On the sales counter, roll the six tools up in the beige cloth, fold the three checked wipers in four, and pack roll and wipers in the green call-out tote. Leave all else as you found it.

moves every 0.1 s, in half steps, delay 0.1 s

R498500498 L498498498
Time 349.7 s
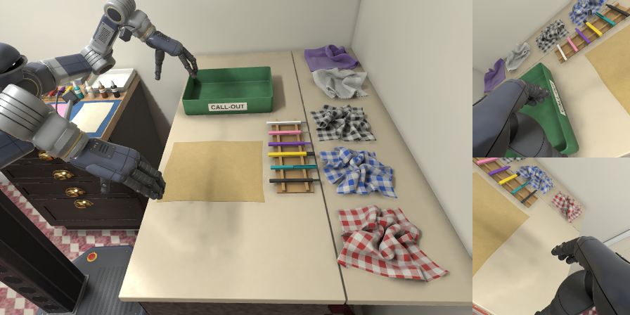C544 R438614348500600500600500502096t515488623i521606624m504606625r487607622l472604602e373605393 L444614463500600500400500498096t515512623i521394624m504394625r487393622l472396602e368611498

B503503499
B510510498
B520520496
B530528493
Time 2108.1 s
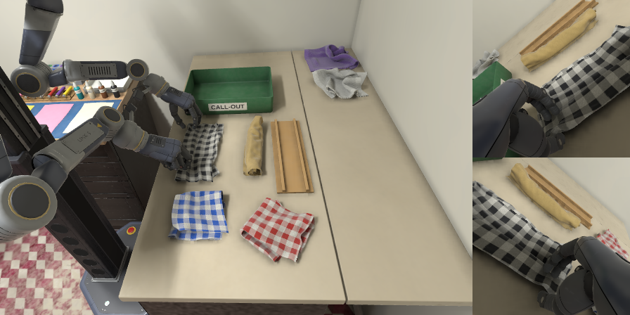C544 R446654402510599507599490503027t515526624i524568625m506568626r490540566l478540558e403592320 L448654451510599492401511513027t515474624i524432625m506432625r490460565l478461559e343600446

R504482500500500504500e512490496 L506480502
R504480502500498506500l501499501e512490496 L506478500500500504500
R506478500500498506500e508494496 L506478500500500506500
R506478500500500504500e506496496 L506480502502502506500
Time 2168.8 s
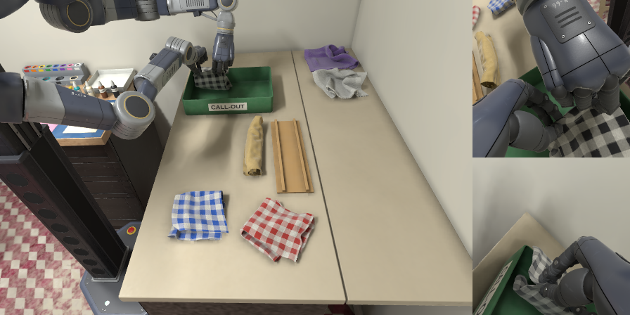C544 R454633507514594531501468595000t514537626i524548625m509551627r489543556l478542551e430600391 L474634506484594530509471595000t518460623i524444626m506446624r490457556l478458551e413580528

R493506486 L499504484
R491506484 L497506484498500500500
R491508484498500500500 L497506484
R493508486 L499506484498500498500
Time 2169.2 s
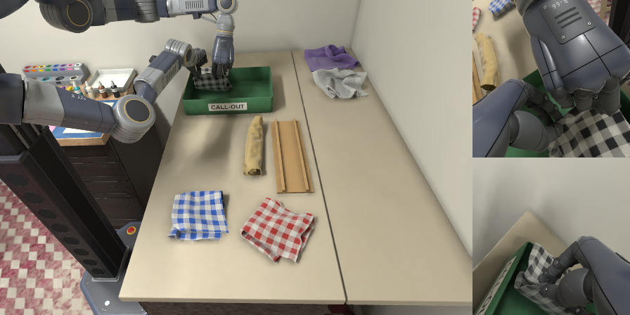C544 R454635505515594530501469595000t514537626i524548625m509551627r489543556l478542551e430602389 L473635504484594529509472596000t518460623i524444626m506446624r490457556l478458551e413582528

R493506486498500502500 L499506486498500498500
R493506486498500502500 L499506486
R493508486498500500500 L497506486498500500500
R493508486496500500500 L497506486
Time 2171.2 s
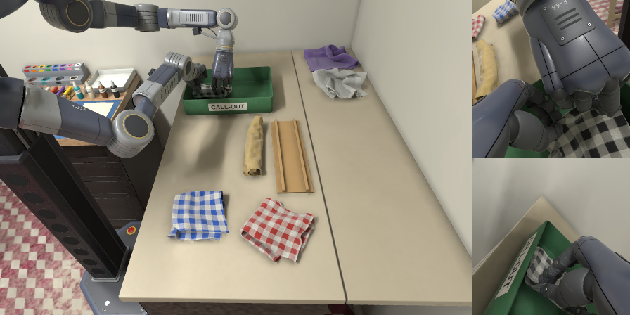C544 R453645494514597522501478597000t514537626i524548625m509551627r489543556l478542551e429607382 L473645493485597521509480598000t518460623i524444626m506446624r490457556l478458551e412589525

R492508492 L500508492
R494508492498502500500 L500506492498498500500
R494508492 L498506492
R492506492498500502500 L498504492498500498500
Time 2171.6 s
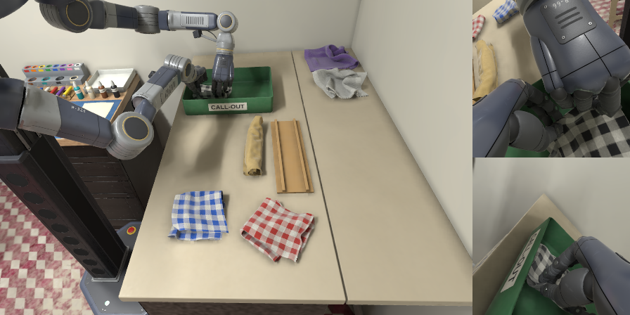C544 R453647492515597521502479598000t514537626i524548625m509551627r489543556l478542551e429607381 L473647492484597520508481598000t518460623i524444626m506446624r490457556l478458551e413590525

R494506494 L500504492
R494504496 L500502494
R494502496
hold
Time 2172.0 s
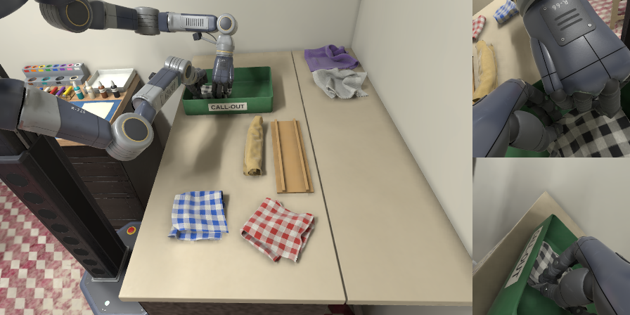C544 R453648491514597520502480598000t514537626i524548625m509551627r489543556l478542551e428608380 L472648490485597519508482598000t518460623i524444626m506446624r490457556l478458551e412591524

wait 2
L498500498
R492500498
R494502498 L500502496
R494504496 L500502496
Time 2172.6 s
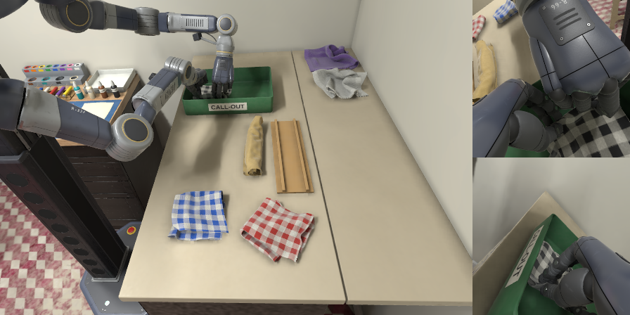C544 R453648491514597520502480598000t514537626i524548625m509551627r489543556l478542551e428608380 L472648490485597519508482598000t518460623i524444626m506446624r490457556l478458551e412591524

R494504496 L498504496
R494506496502500498500 L498506496502500500500
R494508496 L498506496
R494508496 L498506496
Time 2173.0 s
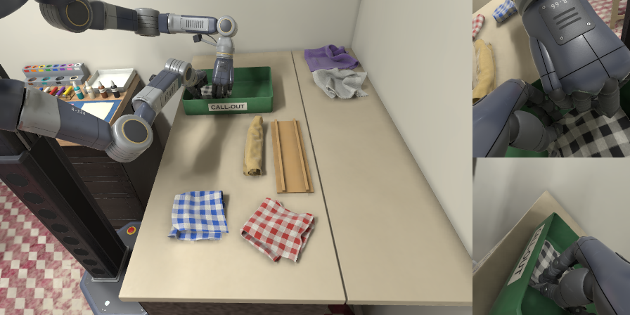C544 R453650491514597520502479598000t514537626i524548625m509551627r489543556l478542551e428609380 L472650490484597519508482598000t518460623i524444626m506446624r490457556l478458551e412592524

R494508496502500500500 L498506496502500500500
R496508496 L498506496
R496506496 L498506496
R496506496502500500500 L498506496502500500500
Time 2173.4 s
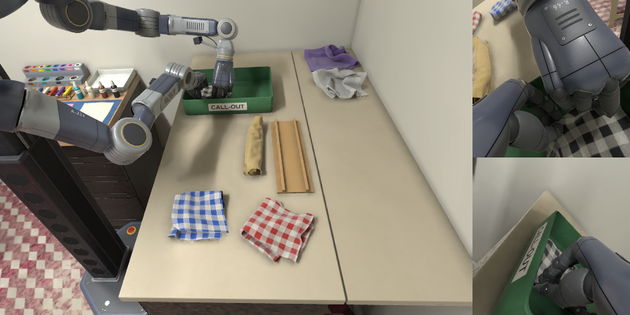C544 R453652491515597521502478598000t514537626i524548625m509551627r489543556l478542551e427610379 L472652490484597520508481598000t518460623i524444626m506446624r490457556l478458551e413593523

R496506496 L498506496
R496506496 L498506496
R496504496 L498504496
R496504496 L498502498502500500500
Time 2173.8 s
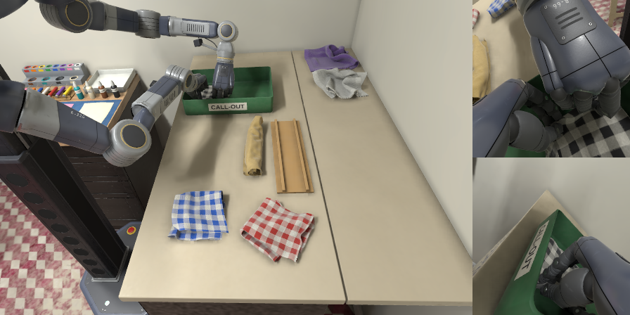C544 R453653490515596522502477597000t514537626i524548625m509551627r489543556l478542551e427611378 L472653489484596521509480598000t518460623i524444626m506446624r490457556l478458551e413593523

hold
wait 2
Rt502521492i497493497m497491494r500500501l500500501 Lt498488496i498508497m500505498r500500501l500500501
R498500498t502509496i499503500m498501497r500500503 Lt498498498i499501498m500498499r500501504l500500503
Rt501495499i500514501m499511499r500498507l501499504 Lt497509501i499493500m500491501r500502507l501502506
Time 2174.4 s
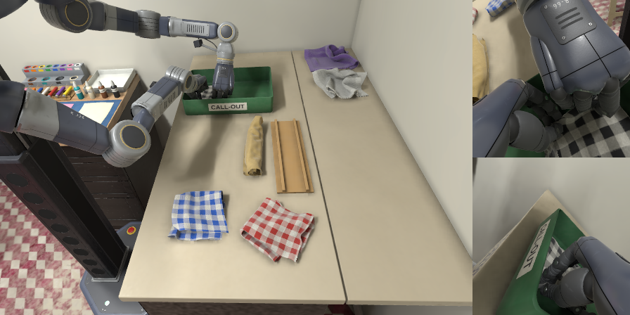C544 R453654490515596522502477597000t514537626i524548625m508551627r490543556l478542551e426611378 L472654489484596522509479597000t518460623i524444626m506446624r490457556l478458551e413593523

R498500498502500498500t501490499i500514501m499515499r500497508l501498505 Lt497513501i500490500m500489501r500502508l501502507
Rt502488500i500518499m499515500 Lt497514501i500489500m500489501
Rt500492500i500511499m499508500 Lt499508500i500494500m500495500r500501503l501501503
R498496498500500500500t500498500i500505500m500502500r500500502l500500502 Lt500502500i500498500r500500502l500500501
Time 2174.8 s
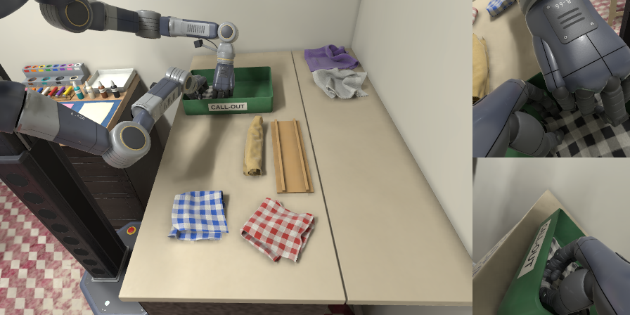C544 R453654490515596523501477597019t515529624i524561626m506565625r490540564l478540556e426611378 L472654489484596522509479597021t515471624i524435625m506435625r490459564l479460558e413593523

Ll500500501
Rl500500502 Li500501500r500500501
hold
hold
hold
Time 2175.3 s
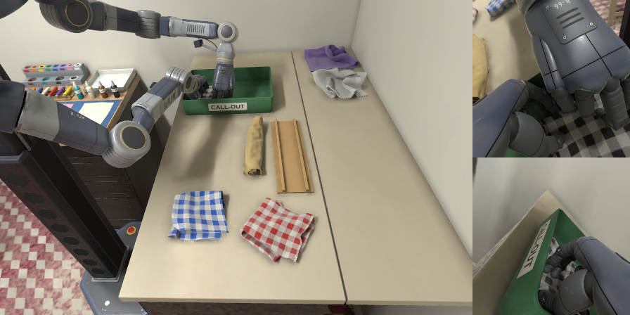C544 R453654490515596523501477597025t515527624i524566626m506567625r490540566l479539560e426611378 L472654489484596522509479597025t515473624i524434625m506433625r490460566l478461560e413593523

hold
Rl501499501
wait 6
R500498500
hold
hold
hold
hold
R496496496 L498496498
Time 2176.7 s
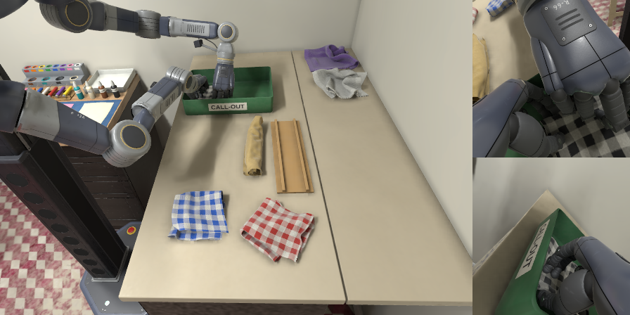C544 R453654490515596523501477597025t515527624i524566626m506567625r490540566l479539560e426611378 L472654489484596522509479597025t515473624i524434625m506433625r490460566l478461560e413593523

R496492496 L498492498
R498490498 L498490496
R498488498 L498490496
R498488498 L498488498
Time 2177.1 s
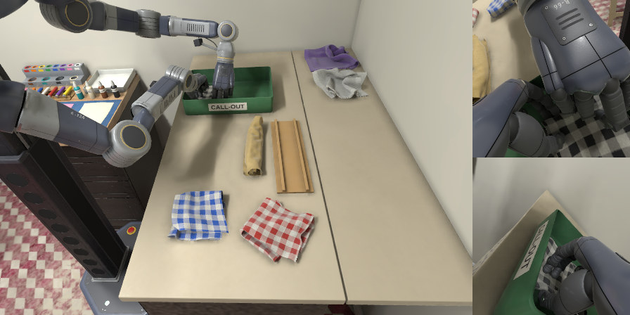C544 R453652490515596523501477597025t515527624i524566626m506567625r490540566l479539560e427611378 L472652489484596522508479597025t515473624i524434625m506433625r490460566l478461560e413593523

R498488496 L496486498
R498488496 L496488498e502490504
R498488496 L498488496500498498500
R496486498 L498486498
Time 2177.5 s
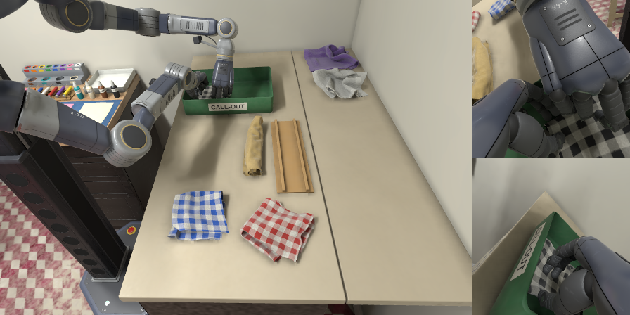C544 R454650490515596523501477597025t515527624i524566626m506567625r490540566l479539560e427610378 L472650489484596522508479597025t515473624i524434625m506433625r490460566l478461560e413592523

R496486498 L498486498500500500500
R498486496 L498486496
R498486496 L498486496
R498484496 L498484496
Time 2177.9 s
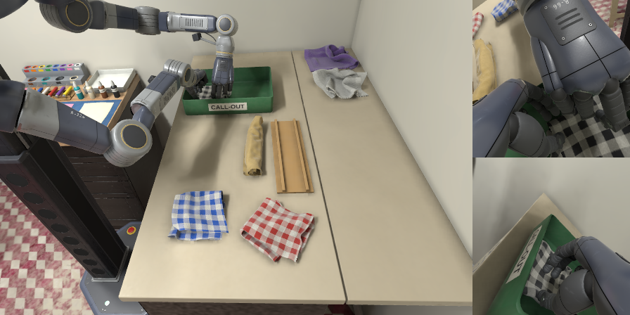C544 R453647489515596523501477597025t515527624i524566626m506567625r490540566l479539560e428610377 L472647488484596522508479598025t515473624i524434625m506433625r490460566l478461560e413590524

R498482496 L496482496
R498482496 L496482498
R496484496 L498484498
R496484498 L498484496
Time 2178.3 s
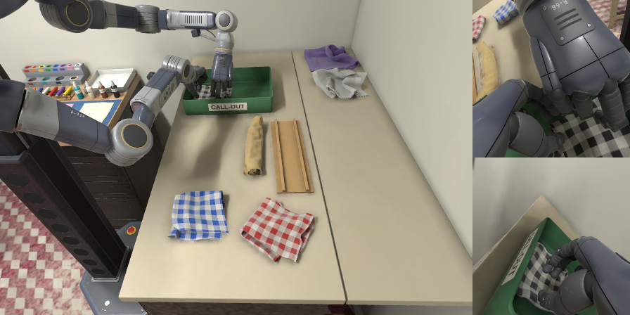C544 R454644489515596523501477597025t515527624i524566626m506567625r490540566l479539560e429609377 L472644488484596522508479598025t515473624i524434625m506433625r490460566l478461560e413590525

R498486498 L498484496
R498488496 L498488498
R498490496 L498492498
R496492498 L496494496
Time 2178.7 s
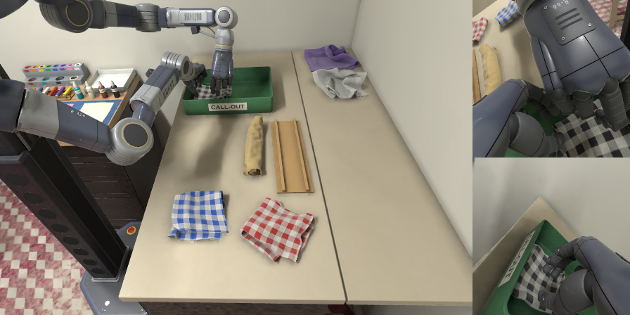C544 R454641489515596523501477597025t515527624i524566626m506567625r490540566l479539560e429608377 L472641488484596522508479598025t515473624i524434625m506433625r490460566l478461560e413589525

hold
L498496498
hold
hold
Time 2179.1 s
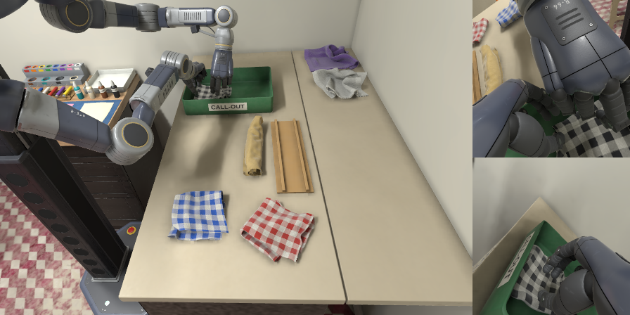C544 R453641489515596523501477597025t515527624i524566626m506567625r490540566l479539560e429608377 L472641488484596522508479598025t515473624i524434625m506433625r490460566l478461560e413588525

R498496494t500496500i500504500m500504500 L498496498t500505500i500495500m500496500
R498492492t500493500i500507500m500507500 L498492496t500509500i500491500m500492500
R495488486m500506500 L500486492498498500500m500492500
R493484482 L502482488
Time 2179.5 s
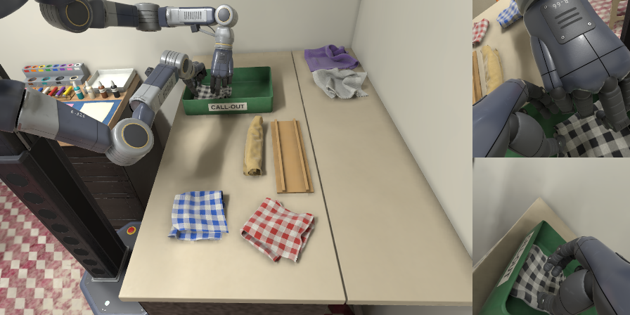C544 R453639487515596523501477597036t515522624i524572626m507573625r490540566l479539560e429609376 L473639487484596521507480598039t515480624i524426625m506427625r490460566l478461560e414588525

R495480476500502500500 L505478486498498500500
R495476474 L505474486496498500500e510486500
R493476474498502502500 L505474486496498500500
R491476474 L505474486496498500500
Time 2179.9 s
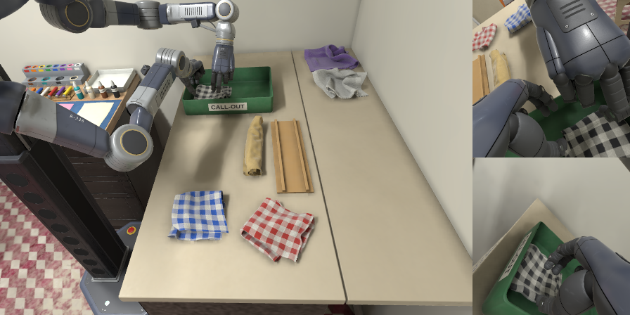C544 R453635483515596523502477597038t515521624i524573626m507573625r490540566l479539560e430609373 L474635485484597519506482598042t515482624i524425625m506425625r490460566l478461560e415586525

R493474474498502500500 L505472484496496500500
R493476474498502500500 L505474482496496500500
R493478468498502500500 L507476476496496500500
R491480462500502500500 L507480468496494500500
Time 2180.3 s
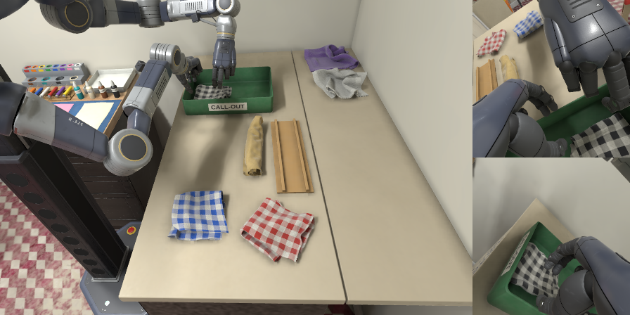C544 R451630477515597521504478597038t515521624i524573626m507573625r490540566l479539560e430610369 L476629481483597515504485599042t515482624i524425625m506425625r490460566l478461560e417585524

R494482450500504502500 L510484458498490498500
R492486438500504502500e492512456 L510488448498488498500
R493490426500504502500e482518445 L512490440496486496500e517500487
R493494418500506502500e470524441 L513492434496484496500e517500487
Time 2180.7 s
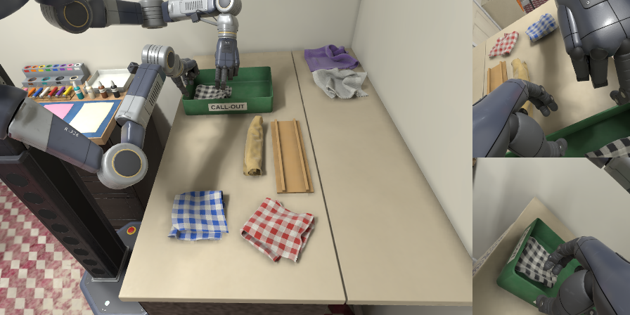C544 R450627463515597521508478597038t515521624i524573626m507573625r490540566l479539560e427614357 L479626470483598511494488599042t515482624i524425625m506425625r490460566l478461560e421585522

R491496414502506504500e462528440 L513492432498484496500
R491496412502506504500 L513492432498484496500
R491496412500506504500 L513492434496484496500
R491496414500504504500 L513494434496484496500
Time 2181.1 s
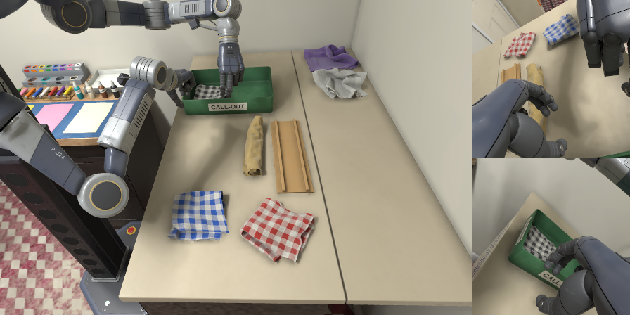C544 R449626446514597522513476596038t515520624i524573626m507573625r490540566l479539560e420619347 L482625457485599508483490598042t515482624i524425625m506425625r490460566l478461560e424585519

R491496414500504502500 L513494434496484496500e523500479
R493496412500506502500 L515492435496484496500e523496479
R493496412502506504500 L513492434496484496500e525498475
R491496412502504504500 L513492434496484496500e525498473
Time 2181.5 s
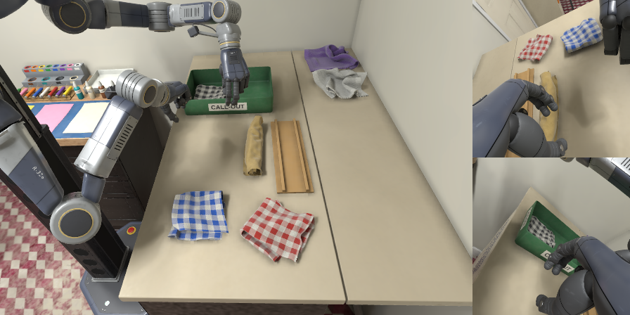C544 R448625425513597523518475595038t515520624i524573626m507573625r490540566l479539560e403626336 L486624440486599503469493595042t515482624i524425625m506425625r490460566l478461560e430585513

R491496412500504504500 L513494434496484496500e525500471
R493496414500506504500 L513496434498484496500e525498471
R493498416500506504500 L513500434498486496500e527496467
R495500416500506502500 L512502436498486496500e525496467
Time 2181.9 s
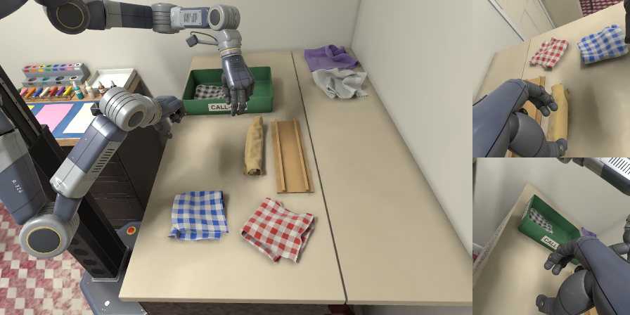C544 R447624408512597523522475594038t515520624i524573626m507573625r490540566l479539560e393629334 L489623427488599500459495591042t515482624i524425625m506425625r490460566l478461560e434585509

R495502416502508502500 L510506436498486496500e525498463
R495504418502508504500 L509508434498486496500e526496461
R497504420502508504500 L509510434500486496500
R499506422502508504500 L510510436500488496500
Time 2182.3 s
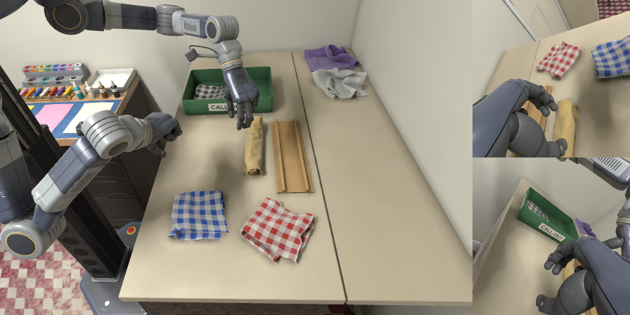C544 R446624390511596524528473592038t515520624i524573626m507573625r490540566l479539560e382632335 L492625413491600498450497586042t515482624i524425625m506425625r490460566l478461560e440584501

R497506422502510504500 L510510436500488498500
R497504422504510502500 L508512436500486498500
R497504422504508502500 L509512434498486496500
R497506422502508504500 L508512436498486496500e518494449
